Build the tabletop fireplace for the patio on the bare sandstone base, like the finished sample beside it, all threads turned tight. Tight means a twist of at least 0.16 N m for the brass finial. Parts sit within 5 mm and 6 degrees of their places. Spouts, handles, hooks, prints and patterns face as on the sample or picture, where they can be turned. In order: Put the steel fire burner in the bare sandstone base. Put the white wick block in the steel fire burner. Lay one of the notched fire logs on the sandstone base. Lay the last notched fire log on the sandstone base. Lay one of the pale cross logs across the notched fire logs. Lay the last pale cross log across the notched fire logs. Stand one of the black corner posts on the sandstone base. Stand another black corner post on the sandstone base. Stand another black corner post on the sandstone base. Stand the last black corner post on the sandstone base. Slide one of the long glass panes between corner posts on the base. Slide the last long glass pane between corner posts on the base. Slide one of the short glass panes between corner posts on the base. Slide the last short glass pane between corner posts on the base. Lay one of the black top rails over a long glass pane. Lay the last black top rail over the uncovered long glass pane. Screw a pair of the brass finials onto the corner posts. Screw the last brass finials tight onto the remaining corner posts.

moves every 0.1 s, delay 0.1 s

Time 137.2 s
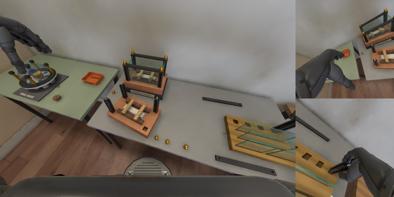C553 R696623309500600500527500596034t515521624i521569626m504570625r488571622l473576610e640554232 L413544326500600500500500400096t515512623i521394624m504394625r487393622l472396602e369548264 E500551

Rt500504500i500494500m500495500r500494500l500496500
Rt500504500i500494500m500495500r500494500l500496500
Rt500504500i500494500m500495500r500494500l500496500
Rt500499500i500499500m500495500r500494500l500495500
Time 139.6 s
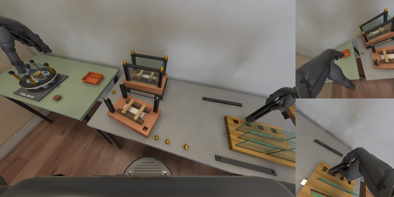C553 R649601321496600499532502595020t515528624i521562626m504562625r488556622l472558610e638554220 L413543326500600500500500400096t515512623i521394624m504394625r487393622l472396602e369548264 E500551

R433490513499502502500e503496519
R433492511499503503500e503496523
R432494509
R431494507499502502500
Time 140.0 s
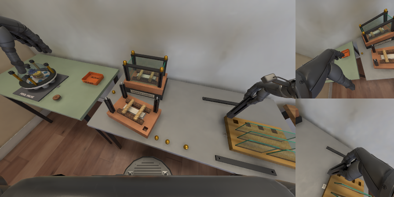C553 R621598326494600498535504593020t515527624i521562626m504562625r488556622l472558610e639553227 L413544326500600500500500400096t515512623i521394624m504394625r487393622l472396602e369548264 E500551

R432495504499503502500
R433497501499503503500
R432499498
R433500497499502502500e491489552
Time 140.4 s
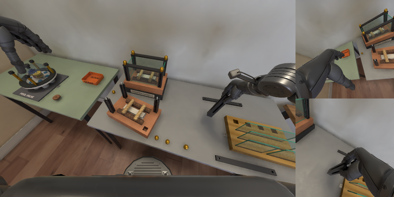C553 R589596327491600498538506592020t515527624i521562626m504562625r488556622l472558610e639549248 L413544326500600500500500400096t515512623i521394624m504394625r487393622l472396602e369548264 E500551

R433501494499503502500e484485560
R433502492499503502500
R433503490499502502500
R433504489499502502500
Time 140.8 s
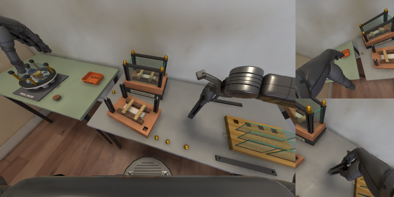C553 R562597324489599497541507591020t515527624i521562626m504562625r488556622l472558610e631544274 L413543326500600500500500400096t515512623i521394624m504394625r487393622l472396602e369548264 E500551

R434505487499502502500
R434506486499502503500t502522493e442497564
R434507485499502503500e435497558
R434508485499502502500
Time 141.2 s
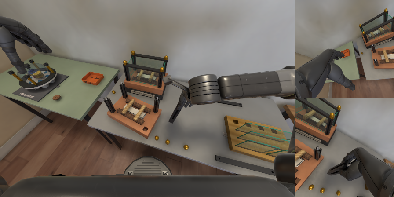C553 R537600319486599496543509590020t514528624i521562626m504562625r488556622l472558610e615543295 L413544326500600500500500400096t515512623i521394624m504394625r487393622l472396602e369549263 E500551

R438509486499502502500e427504541
R443507487499502502500e432495530
R452511488499502502500e439495520
R464512491e455503513
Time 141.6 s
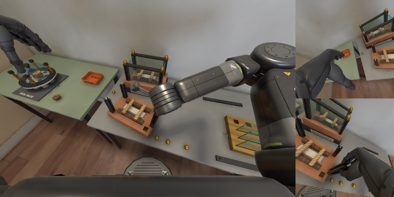C553 R510605313484599496547511588020t514528624i521562626m504562625r488556622l472558610e580541314 L413544326500600500500500400096t515512623i521394624m504394625r487393622l472396602e370548264 E500551

R478510493e472507507
R492504497
hold
R501497500
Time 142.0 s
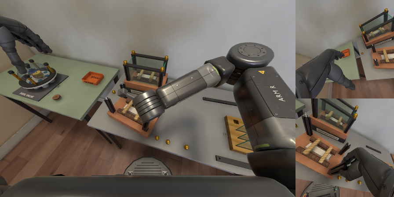C553 R504608312484599495547512588020t514528624i521562626m504562625r488556622l472558610e573543316 L413544326500600500500500400096t515512623i521394624m504394625r487393622l472396602e370548264 E500551

hold
R501499499
R502503499502499502500
R504506499503497503500
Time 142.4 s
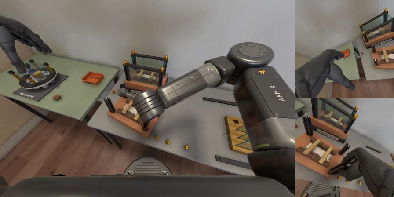C553 R504608312483599496546512588020t514528624i521562626m504562625r488556622l472558610e573543316 L413544326500600500500500400096t515512623i521394624m504394625r487393622l472396602e370548264 E500551

R504505498
R503503499
R503501500
R503500500
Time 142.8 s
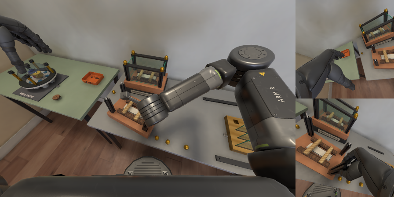C553 R505610312481598498544511589020t514528624i521562626m504562625r488556622l472558610e575545316 L413544326500600500500500400096t515512623i521394624m504394625r487393622l472396602e370548264 E500551

R503500500
R501499499501500498500
R497500498501500495500
R491500496502500493500
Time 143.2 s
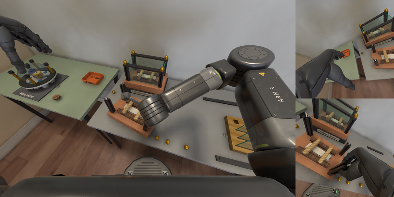C553 R505611311484599498544509589020t514528624i521562626m504562625r488556622l472558610e573545316 L413544326500600500500500400096t515512623i521394624m504394625r487393622l472396602e370548264 E500551

R489501496503500492500
R489502496503500492500
R491504497502500494500
R493506497501500496500
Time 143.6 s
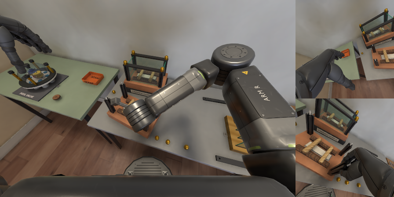C553 R501612310495600502545501589020t514528624i521562626m504562625r488556622l472558610e561545318 L413544326500600500500500400096t515512623i521394624m504394625r487393622l472396602e370548264 E500551

R497507498501500498500
R500508499
R501509499
R501510499
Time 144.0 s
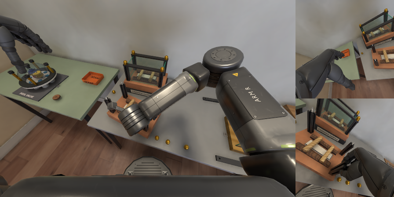C553 R500615310497600502545499589020t514528624i521562626m504562625r488556622l472558610e558547318 L413544326500600500500500400096t515512623i521394624m504394625r487393622l472396602e370548264 E500551

R501509499500500500500e496502500
R501507499
R501504500
R501503499
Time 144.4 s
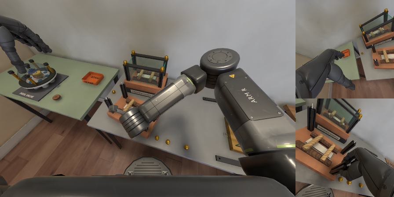C553 R500619310497600502545499589020t514528624i521562626m504562625r488556622l472558610e557549318 L413544326500600500500500400096t515512623i521394624m504394625r487393622l472396602e370548264 E500551

R501502499
R501500499
hold
Rt502521494i499483494
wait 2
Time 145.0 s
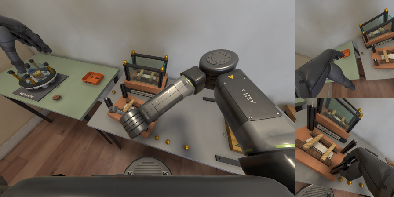C553 R500620310497600502545499589020t514527624i520562626m504562625r488556622l472558610e557549318 L413544326500600500500500400096t515512623i521394624m504394625r487393622l472396602e370548264 E500551

hold
R503499499
hold
hold
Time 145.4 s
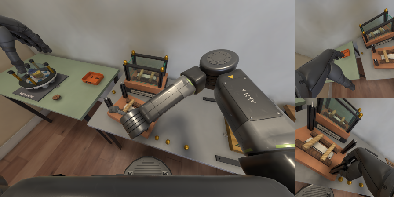C553 R500620310497600502545499589020t514527624i520562626m504562625r488556622l472558610e557549318 L413544326500600500500500400096t515512623i521394624m504394625r487393622l472396602e370548264 E500551

hold
R501498499t501512497i500490497m500497499
Rt500501500i500499500m500499500
Rt500499500i500501500m500501500r500501500l500501500
R501499499t500499500i500502500m500502500r500502500l500502500
Rt500499500i500502500m500503500r500503500l500503500
R501498499t500498500i500502500m500503500r500504500l500504500
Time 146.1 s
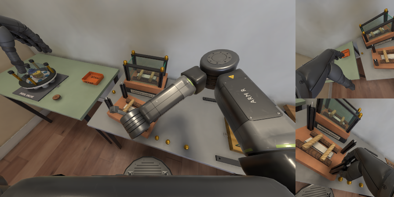C553 R500620310497600502545499589025t514525625i520564626m504564625r488558622l472560610e557549318 L413544326500600500500500400096t515512623i521394624m504394625r487393622l472396602e370548264 E500551

R501497499t500494499i500509499m500507500r500509500l500508500
R501495500t501495500i500507499r500513500l499513500
R501489500t501499500r500510500l500511500
R501482499i501501500r500506500
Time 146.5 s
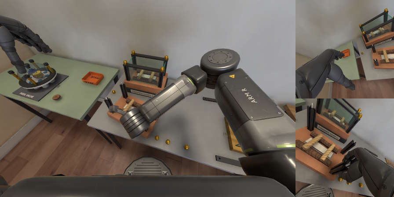C553 R500619310497600502545499589036t514520624i520571626m504570625r488568622l472570610e557549318 L413544326500600500500500400096t515512623i521394624m504394625r487393622l472396602e370548264 E500551

R501475499e502480499
R503471499e501467497
R507468499500498500500t500501500e506464495
R516469499500496499500e517462493
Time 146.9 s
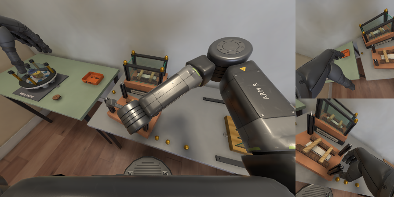C553 R501607310497600502544499590035t515522625i521572626m504571625r488572622l472574610e559537317 L413544326500600500500500400096t515512623i521394624m504394625r487393622l472396602e370548264 E500551

R533482505499495499500e536468491
R551499513499495499500e556483489
R560513518500496500500e568502487
R562521519500497500500e569511482
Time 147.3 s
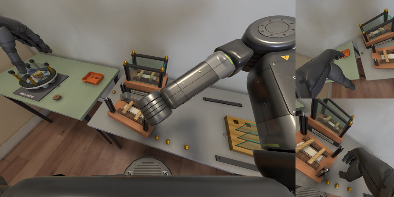C553 R519605314498600502538499593034t515522625i521572626m504571625r488572622l472574610e581530312 L413544326500600500500500400096t515512623i521394624m504394625r487393622l472396602e370548264 E500551

R561526519500498500500e569520476
R559526518500498500500
R561525515
R563521511500498499500
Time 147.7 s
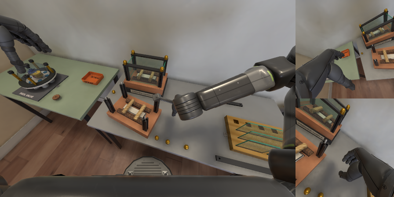C553 R543615322498600501535500594034t515522625i521572626m504571625r488572622l472574610e609537299 L413543326500600500500500400096t515512623i521394624m504394625r487393622l472396602e370548264 E500551

R566517507e564524439
R567513504500498500500e559529427
R570509499e552525417
R570505496501499499500
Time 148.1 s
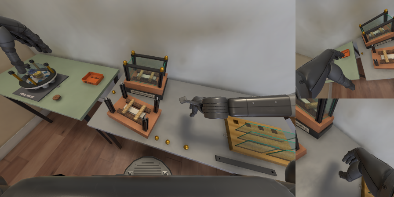C553 R567621324498600500532500595034t515522625i521572626m504571625r488572622l472574610e628545279 L413544326500600500500500400096t515512623i521394624m504394625r487393622l472396602e369548263 E500551

R568500492501498499500
R567498489
R568495486500499500500
R566493484500498500500
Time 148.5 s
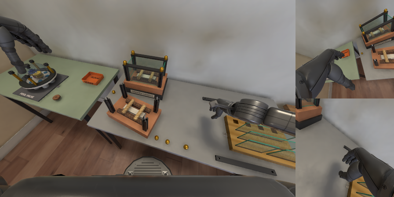C553 R599621320499600501530500595034t515522625i521572626m504571625r488572622l472574610e640553235 L413544326500600500500500400096t515512623i521394624m504394625r487393622l472396602e369548264 E500551

R565491483500498499500
R566490482500498499500
R565491482500498499500
R565493482500498499500e490500467
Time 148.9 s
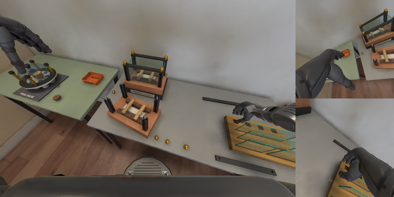C553 R623618313499600501528499596034t515522625i521572626m504571625r488572622l472574610e637556217 L413544326500600500500500400096t515512623i521394624m504394625r487393622l472396602e369548264 E500551

R565495482499497499500e492500476
R565498483499497499500e495500487
R561502485499496499500e498501495
R554506488500496499500e500504501
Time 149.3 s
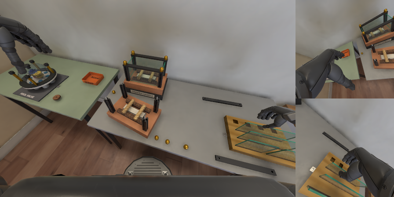C553 R653617305499600500524500597034t515522625i521572626m504571625r488572622l472574610e634556206 L413544326500600500500500400096t515512623i521394624m504394625r487393622l472396602e369548264 E500551

R543509491500496499500
R532511495500497499500
R517508498
R505502500
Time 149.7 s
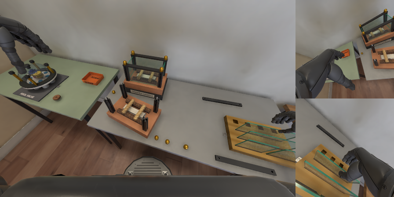C553 R667621302500600500520500598034t515522625i521572626m504571625r488572622l472574610e634557208 L413544326500600500500500400096t515512623i521394624m504394625r487393622l472396602e369548264 E500551

hold
R499499501
hold
hold
hold
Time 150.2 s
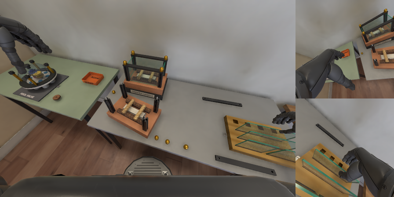C553 R667621302500600500520500598034t515522625i521572626m504571625r488572622l472574610e634557208 L413544326500600500500500400096t515512623i521394624m504394625r487393622l472396602e369548264 E500551

hold
R497499502
R497499503
hold
hold
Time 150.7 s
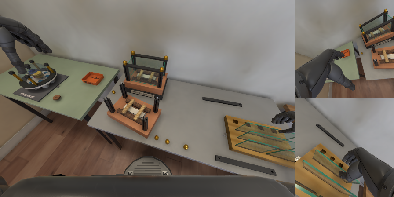C553 R666621302500600500520500598034t515522625i521572626m504571625r488572622l472574610e635557208 L413544326500600500500500400096t515512623i521394624m504394625r487393622l472396602e369548264 E500551

R499501501t500501500i500499500m500499500r500499500
R500506500t500506500i500494500m500495500r500494500l500496500
R500511500
R500517501t500505500i500494500m500495500r500494500l500496500
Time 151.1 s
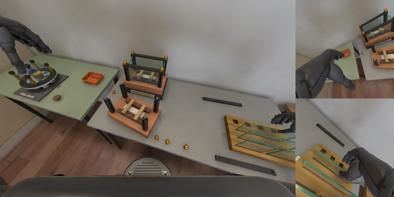C553 R667624302500600500520500598026t515527625i521567626m504568625r488567622l472571610e635557209 L413544326500600500500500400096t515512623i521394624m504394625r487393622l472396602e369548264 E500551

R500520502t500505500i500494500m500495500r500494500l500494500
R500520501t500505500i500494500m500495500r500494500
R500518501i500494500m500495500r500494500l501494500
R499515501t500505500i500494500m500495500r500494500l501493500
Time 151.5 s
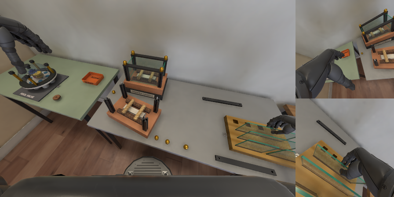C553 R667631302500600500520500598015t515531625i521561626m504562625r488561622l472565610e635557211 L413544326500600500500500400096t515512623i521394624m504394625r487393622l472396602e369548264 E500551

R499511501t500505500i500494500m500495500r500494500l500494500
Rt500505500i500493500m500494500r500494500l500494499
R499501500t500505500i500493500m500494500r500494499l500494499
Rt500502500i500497499m500494500l500494500
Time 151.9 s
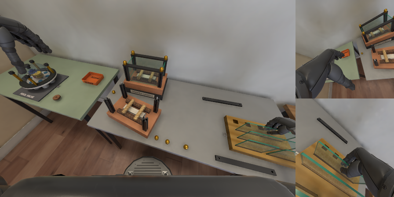C553 R667635302500600500520500598004t515536625i521555626m504556626r488554622l472558609e636558212 L413544326500600500500500400096t515512623i521394624m504394625r487393622l472396602e369548264 E500551

Rt500505498i499495498m500499499r500495500l500493500
Rt501514495i499492497m501499498
Rt502523491i499490496m501498498
Rt503525490i499490495m501497498r501497498
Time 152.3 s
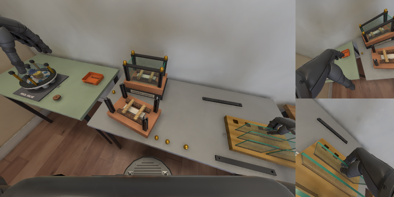C553 R667635302500600500520500598000t515536625i521551626m504552624r487549622l472550609e636558212 L413544326500600500500500400096t515512623i521394624m504394625r487393622l472396602e369548264 E500551

Rt503525490i499489495m500496498r501496498l500499500
Rm500497499
Rr500497499
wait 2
R499484501
R496469502e497499490
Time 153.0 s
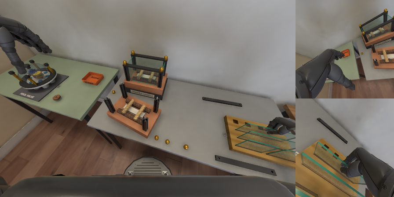C553 R667634302500600500520500598000t515536625i521551626m504551624r487549622l472549609e636557211 L413544326500600500500500400096t515512623i521394624m504394625r487393622l472396602e369548264 E500551

R480462509e497497490
R461463516e498496493
R447465520e500494499
R442468520500501500500e501496503
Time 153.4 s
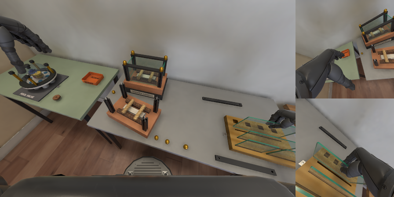C553 R653619307500600500520499598000t515536625i521551626m504551624r487549622l472549609e635556208 L413543326500600500500500400096t515512623i521394624m504394625r487393622l472396602e369548264 E500551

R441471520i499490496r501496498e503497509
R441472520e505498514
R440473519500501500500e506498520
R440473519e507500528
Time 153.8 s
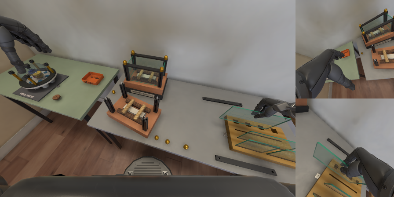C553 R629608315501600500521499598000t515536625i521551626m504551624r487549622l472549609e636554213 L413543326500600500500500400096t515512623i521394624m504394625r487393622l472396602e369548264 E500551

R440472519500501501500
R439474519500501501500
R439475519
R439477520500501500500
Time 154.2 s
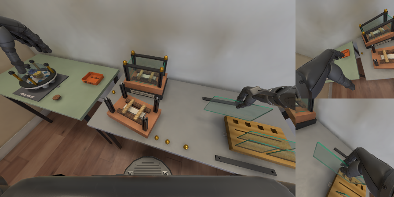C553 R608599321501600501522499597000t515536625i521551626m504551624r487549622l472549609e639553225 L413544326500600500500500400096t515512623i521394624m504394625r487393622l472396602e369548264 E500551

R439478520
R439479520500501500500
R438480520500501500500e485482572
R437482520e476477573
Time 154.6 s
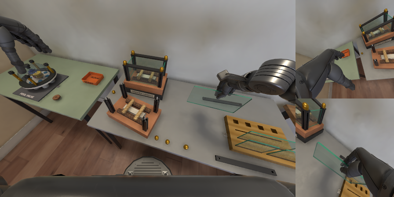C553 R579590330501600501524499597000t515536625i521551626m504551624r487549622l472549609e637546258 L413544326500600500500500400096t515512623i521394624m504394625r487393622l472396602e369548264 E500551

R437484520500501500500e467477572
R437485519500501500500e461479567
R436486520e454481563
R437488520501501501500e449484556
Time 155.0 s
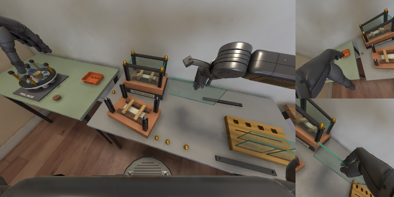C553 R553584339501600501525499597000t515536625i521551626m504551624r487549622l472549609e621537286 L413544326500600500500500400096t515512623i521394624m504394625r487393622l472396602e369548263 E500551

R437490520e445486550
R437491519e441488544
R437492519500500500500e439491538
R437493519501501500500e438493532
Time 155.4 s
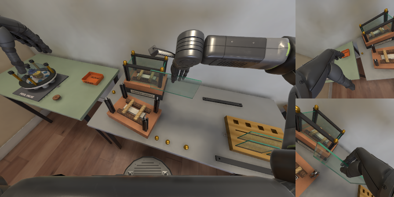C553 R527581347501600501526499597000t515536625i521551626m504551624r487549622l472549609e598533305 L413544326500600500500500400096t515512623i521394624m504394625r487393622l472396602e370548263 E500551

R437494519501501500500e436495526
R438495518501501500500e436496520
R442498514501501500500e439498514
R449500511501502501500
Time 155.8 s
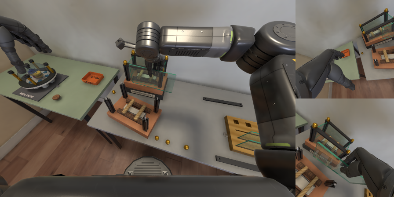C553 R501580355502600501528498596000t515536625i521551626m504551624r487549622l472549609e572531314 L413544326500600500500500400096t515512623i521394624m504394625r487393622l472396602e370548263 E500551

R461504504501503501500t502524490i499491496
R473507499501503500500
R488505497501502500500
R497501498
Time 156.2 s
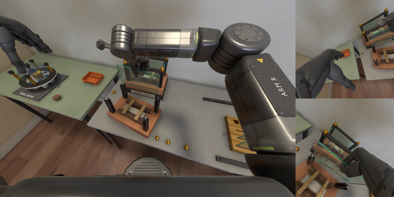C553 R489583356502600502532497595000t515536625i521551626m504551624r487549622l472549609e559533316 L413544326500600500500500400096t515512623i521394624m504394625r487393622l472396602e371548264 E500551

hold
hold
hold
hold
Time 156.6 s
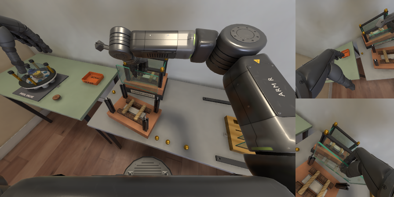C553 R488583356502600502532497595000t515536625i521551626m504551624r487549622l472549609e558533316 L413544326500600500500500400096t515512623i521394624m504394625r487393622l472396602e370548264 E500551

hold
R503497497
hold
hold
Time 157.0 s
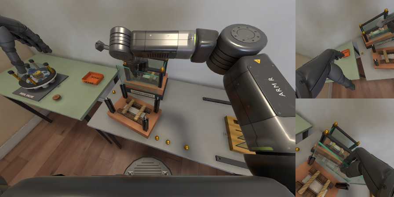C553 R489583356502600502532497595000t515536625i521551626m504551624r487549622l472549609e559533316 L413544326500600500500500400096t515512623i521394624m504394625r487393622l472396602e370548263 E500551

hold
R501498498
hold
R501498499500501500500
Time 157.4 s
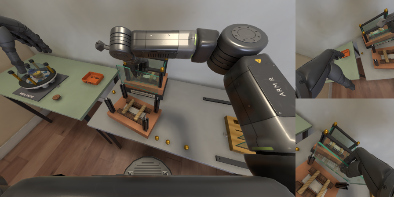C553 R489583356502600502532497595000t515536625i521551626m504551624r487549622l472549609e559533316 L413544326500600500500500400096t515512623i521394624m504394625r487393622l472396602e370548263 E500551

R502499500498505501500
R503499500497508503500
R502499500498506502500
R502498499
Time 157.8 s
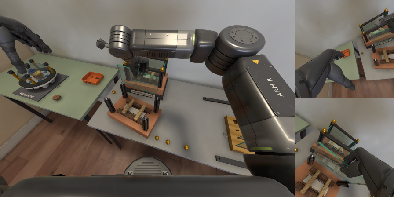C553 R489583356499600500539501592000t515536625i521551626m504551624r487549622l472549609e558534316 L413544326500600500500500400096t515512623i521394624m504394625r487393622l472396602e370548264 E500551

hold
hold
R501498499t501524490m500497498r501496498
R501503499500500501500
